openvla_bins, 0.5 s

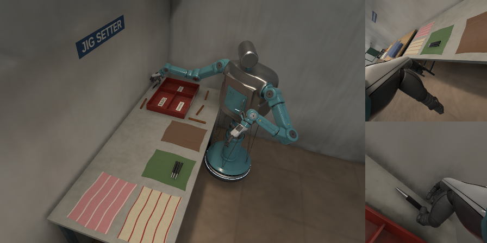R -264 -367 2298, -10 73 67, -93 -32 20, 13, tips 17 27 106, 17 67 107, 6 43 74. L 337 133 1594, -6 75 66, 79 -37 49, 96, tips 15 12 123, 21 -106 124, 4 -106 125. Base. Camera 1292, 6 -75 -66

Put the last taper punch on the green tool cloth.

126 135 134 126 132 124 36 128 128 128 128 128 128 128 128 128 128 128 128 128 128 128 255 128 128 128 128 128 128 128 128 128 128 128 128
